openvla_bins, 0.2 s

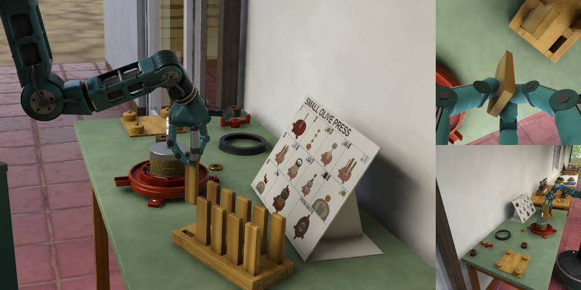R -66 36 1476, -1 94 34, -67 24 -70, 5, tips 0 -19 153, 6 4 148, -6 3 149. Base. Camera 723, 3 -94 -35

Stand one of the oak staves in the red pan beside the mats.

132 111 163 129 118 124 47 128 128 128 128 128 129 127 128 128 128 128 128
